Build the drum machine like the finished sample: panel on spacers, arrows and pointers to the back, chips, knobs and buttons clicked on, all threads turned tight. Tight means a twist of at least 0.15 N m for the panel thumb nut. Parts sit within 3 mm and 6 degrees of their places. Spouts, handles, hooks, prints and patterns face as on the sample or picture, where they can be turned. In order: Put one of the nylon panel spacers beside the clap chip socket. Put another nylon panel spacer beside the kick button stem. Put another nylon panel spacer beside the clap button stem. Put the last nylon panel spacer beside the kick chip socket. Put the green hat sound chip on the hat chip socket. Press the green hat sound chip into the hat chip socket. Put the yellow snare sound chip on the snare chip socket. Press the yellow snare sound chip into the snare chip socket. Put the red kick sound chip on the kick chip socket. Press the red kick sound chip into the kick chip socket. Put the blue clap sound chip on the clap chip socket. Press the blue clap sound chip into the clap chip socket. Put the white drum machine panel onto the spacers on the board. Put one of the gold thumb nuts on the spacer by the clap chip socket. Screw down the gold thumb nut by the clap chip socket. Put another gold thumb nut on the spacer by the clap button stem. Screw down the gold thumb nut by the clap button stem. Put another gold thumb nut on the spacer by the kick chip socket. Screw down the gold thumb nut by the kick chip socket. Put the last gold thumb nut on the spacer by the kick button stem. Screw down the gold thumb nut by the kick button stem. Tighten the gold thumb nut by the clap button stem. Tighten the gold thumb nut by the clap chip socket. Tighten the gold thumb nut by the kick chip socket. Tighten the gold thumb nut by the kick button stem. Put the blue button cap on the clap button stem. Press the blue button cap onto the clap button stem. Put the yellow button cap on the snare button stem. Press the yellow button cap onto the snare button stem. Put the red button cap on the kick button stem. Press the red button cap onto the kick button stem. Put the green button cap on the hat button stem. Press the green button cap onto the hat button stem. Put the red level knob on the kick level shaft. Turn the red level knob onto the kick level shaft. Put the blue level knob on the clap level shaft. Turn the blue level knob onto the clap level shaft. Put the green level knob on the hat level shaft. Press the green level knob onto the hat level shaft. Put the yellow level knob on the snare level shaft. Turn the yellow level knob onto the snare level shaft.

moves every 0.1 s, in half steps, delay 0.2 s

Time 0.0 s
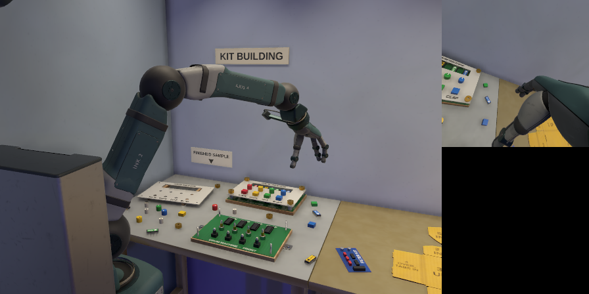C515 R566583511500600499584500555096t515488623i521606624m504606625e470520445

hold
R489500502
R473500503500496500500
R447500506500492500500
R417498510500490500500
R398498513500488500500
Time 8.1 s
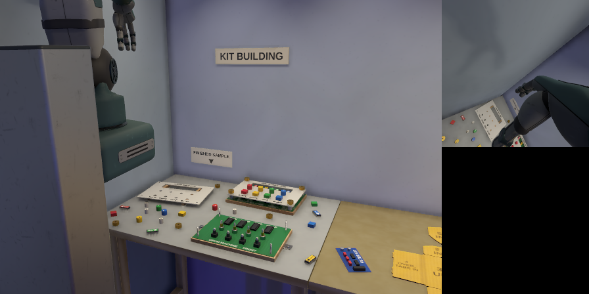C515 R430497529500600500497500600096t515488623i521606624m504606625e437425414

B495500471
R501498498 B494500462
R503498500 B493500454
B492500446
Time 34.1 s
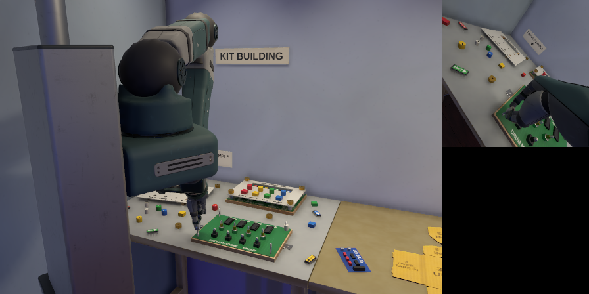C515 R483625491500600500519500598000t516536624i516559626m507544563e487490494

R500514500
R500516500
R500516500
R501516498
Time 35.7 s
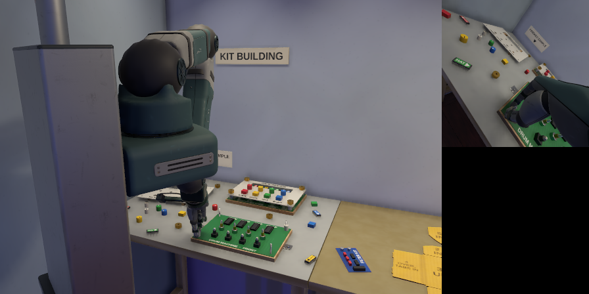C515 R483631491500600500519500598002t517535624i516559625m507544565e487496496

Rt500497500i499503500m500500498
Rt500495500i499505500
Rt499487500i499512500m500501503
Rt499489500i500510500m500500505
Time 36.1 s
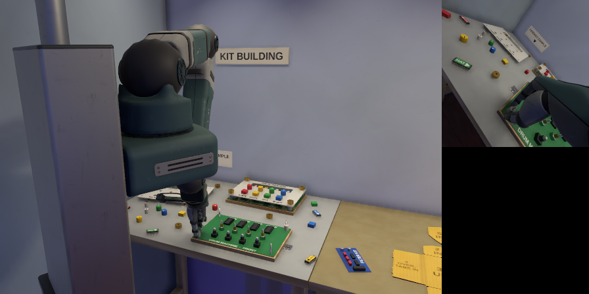C515 R483631491500600500519500598008t517531624i515563626m507545563e487496496

Rm500497506
Rm499499507
Rm499500506
R500496500
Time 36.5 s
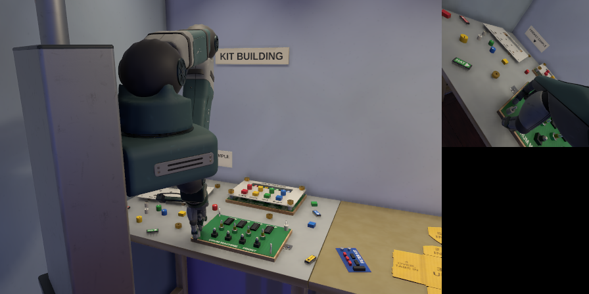C515 R483631491500600500519500598021t516522624i515572626m507543570e487496496

R500484500
R496470502500498500500m500500501
R479462519500492500500
R458462539500484500500
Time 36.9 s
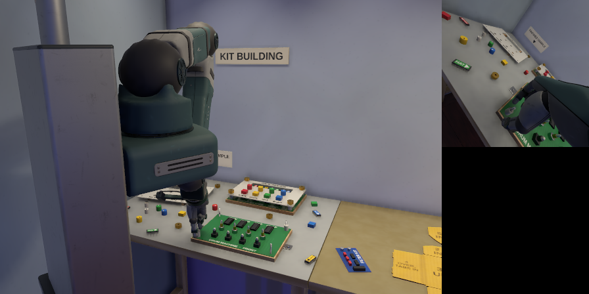C515 R482627492500600500518500598022t516521624i515572626m506544574e487492495

R440476558500478500500
R427490569500474500500
R421498574500474500500
R419500573502478501500
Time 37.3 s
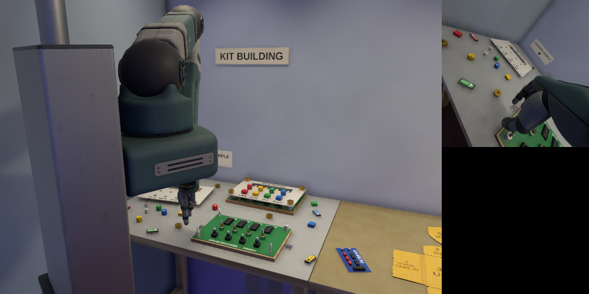C515 R471622503500600500503500600022t516521624i515572626m506543574e474483494

R420500571502480501500
R419498573500480500500
R419498573500482500500
R420500571502484501500
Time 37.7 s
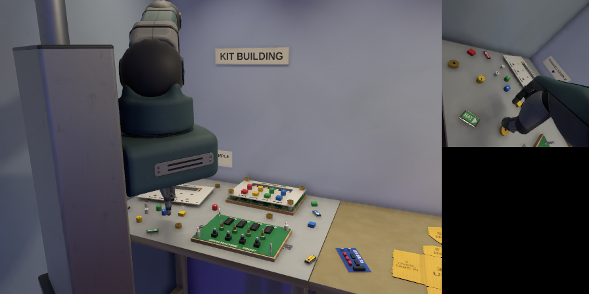C515 R454622519500600500487500599022t516521624i515572626m506543574e461481493

R424510566502486501500
R430520561500488500500
R452526540500492500500
R477528518
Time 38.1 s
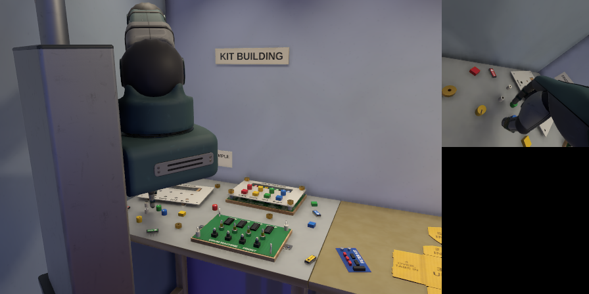C515 R438624534500600500476500597022t516521624i515572626m506543574e452485492

R491518506
R497506500
hold
hold
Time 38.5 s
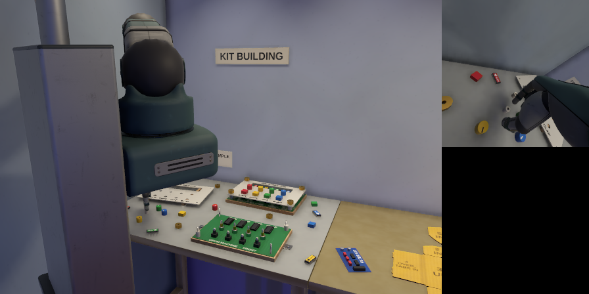C515 R435628536500600500474500597022t516521624i515572626m506543574e450489493

hold
R499510509500500500500t500505500i500494500
R496522517
R495528514i500494500
R498526506t499504500i500494500
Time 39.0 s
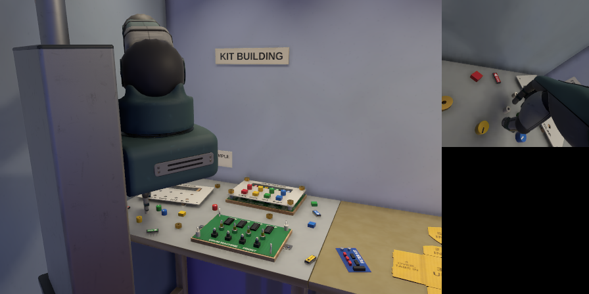C515 R434631538500600500474500597016t516525624i515568626m506543574e450492494

R500516500t499504500i500494500
Rt499504500i500494500
Rt500504500i500493500
Rt500504500i500494500
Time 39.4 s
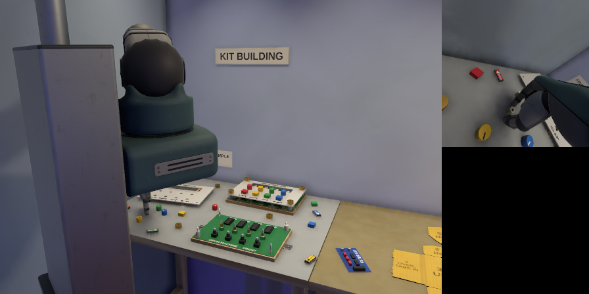C515 R434634539500600500474500597010t515529624i516562626m506544574e450495494

Rt500505500i501493500
Rt500502500i501494500
Rt500503499i501494498m500500499
Rt501508497i502491496m500500497
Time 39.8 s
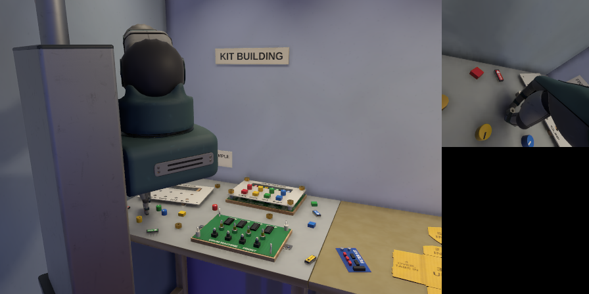C515 R434634539500600500474500597003t515532625i516557627m506544574e450495494

Rt501512496i501492496
Rt502513496i501494497m500500497
Rm500500497
Rt502510497i502491496m500500497
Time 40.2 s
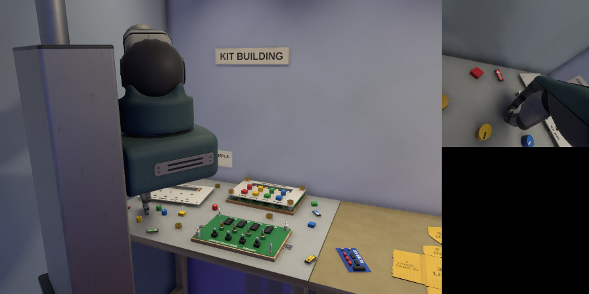C515 R434634539500600500474500597002t515531624i516554626m506544572e450495494

R500496500
R500482500t501509498m500500497
R504464498
R515440489500502500500
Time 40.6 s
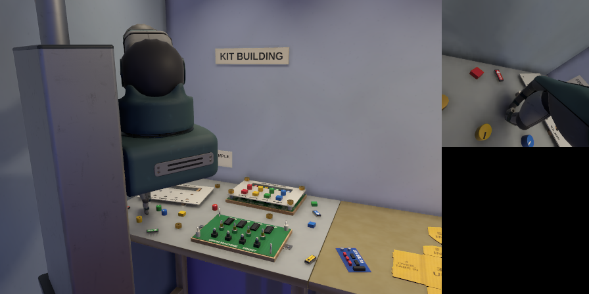C515 R434633539500600500474500597002t515533624i517555626m506544568e450494494

R532426476500506500500m500500497
R556442459500510500500t502510497
R577470447500514500500
R586490441500518500500m500501498
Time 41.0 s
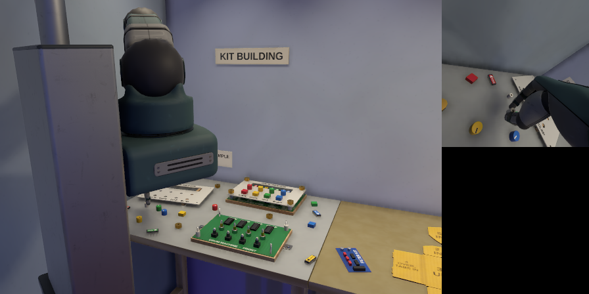C515 R439621535500600500477500597002t515533624i517555625m506544565e454480491

R590498439500520500500
R591502437498520499500
R591502437498522499500
R591500437500524500500
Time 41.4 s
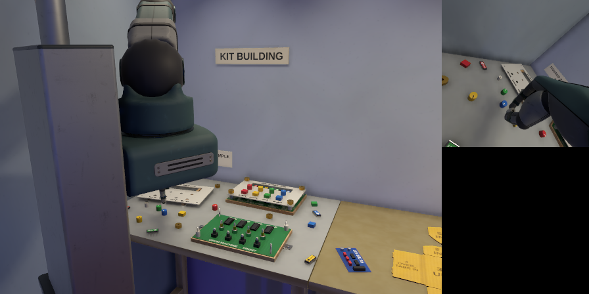C515 R459618520500600500493500600002t516533624i517555626m506545563e465478492

R591500437500526500500
R591502437498528499500
R593502438498528499500
R594500436498530499500
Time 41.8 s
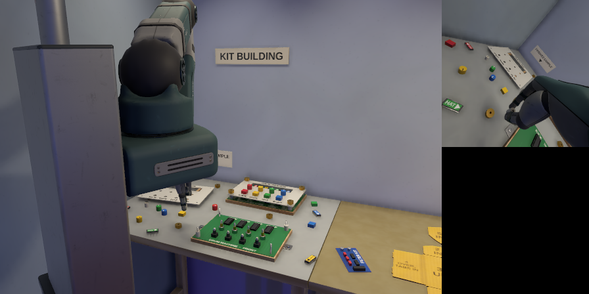C515 R476618509499600500509500600002t516533624i517555626m506545563e480479492

R592500435500532500500
R592500435501534498500
R592500435501536498500
R592500435498536499500
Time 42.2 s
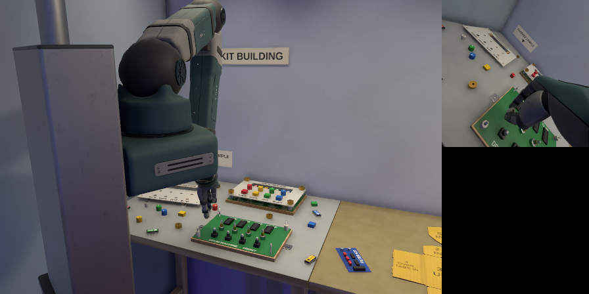C515 R495618495499600500532500595002t516533624i517555626m506545563e499481488

R591500437498536499500
R591500437500538500500
R589502436500538500500
R588504437498536499500
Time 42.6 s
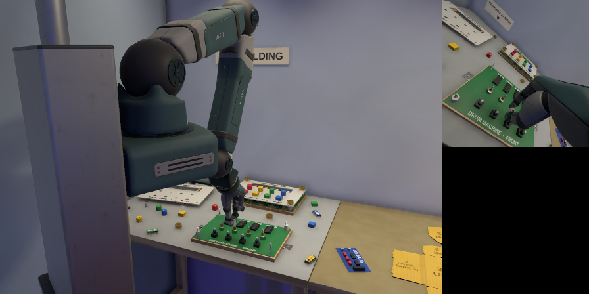C515 R514618482500600500557500582002t516533624i517555626m506545563e519482478

R583506441498532499500
R561512455498524499500
R537516472501514498500
R518512485501506498500t502508498i501492497
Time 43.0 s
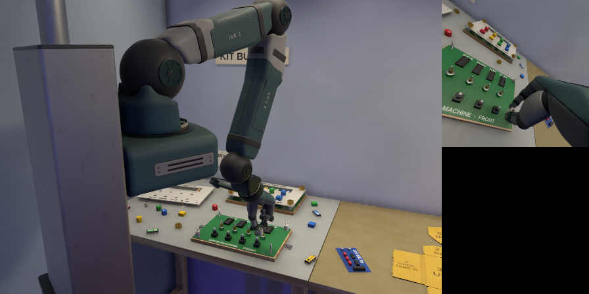C515 R532620469499600500577501564002t516533624i517555626m506545563e534483465

Rt502505499i500495499
R502500497500500500500t501504499i500496499m500500502
Rm500499503
hold
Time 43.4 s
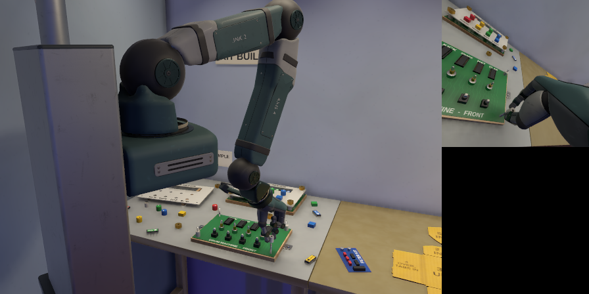C515 R534622467500600500579500562003t517533624i516556626m506545563e536485463

Ri501494498
Rm500500501
hold
R499500502t500505499
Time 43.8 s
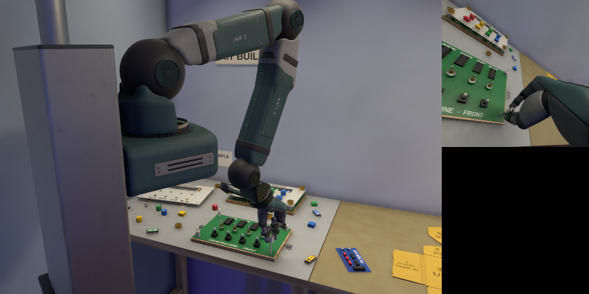C515 R534622467500600500579500561003t517532624i516556626m506544566e536485463

R498504503500498500500m500500499
R498508506t500506498i501494498
R499510504
R500508503
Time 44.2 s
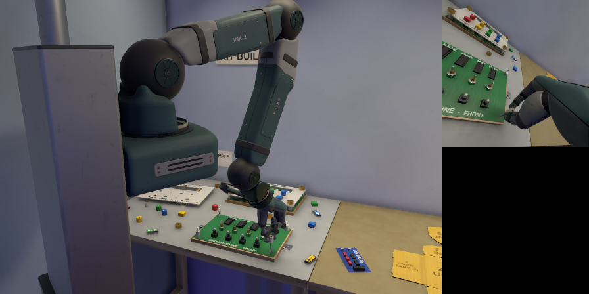C515 R534622467500600500578500562003t516532624i516556626m506544565e536486464

R502506501i501493498
R500506500t500507499m500501499
hold
Rt500507498i501493497m500501499
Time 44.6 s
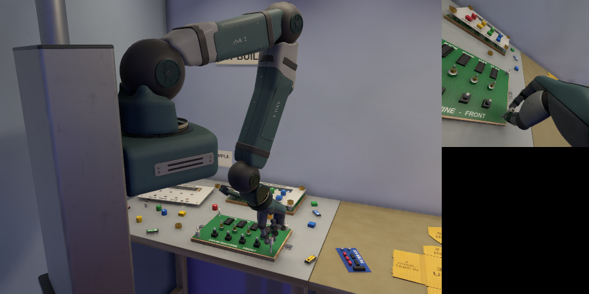C515 R534624468500600500578500562003t516532624i516556626m506544565e536488464

Rm500500499
Ri501492497
Rt501508498m500500499
hold
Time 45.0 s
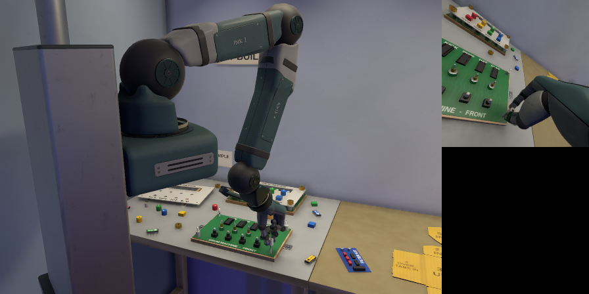C515 R534624468500600500578500562003t516532624i516555625m506545564e536488464

Rm500500499
hold
R500502500t500509498i501491497
R500504500
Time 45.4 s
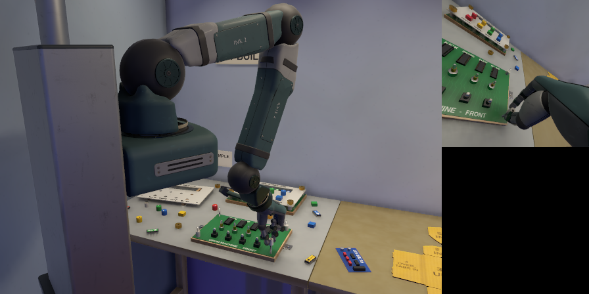C515 R534624468500600500578500562003t516533624i516555625m506545563e536488464

R500508500
R500512500t501509497
R500514500i502490497
R500516500
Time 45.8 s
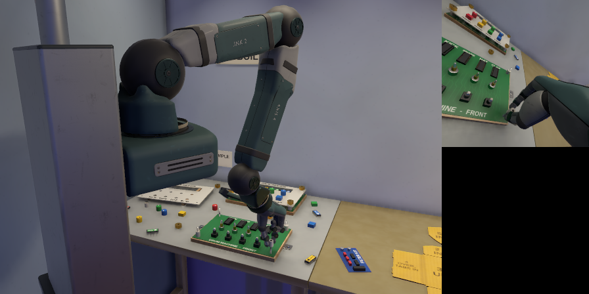C515 R534626468500600500578500562003t516533624i516556626m506545563e536490465

R500516500t501509497
R500516500
R502514501
R500510500
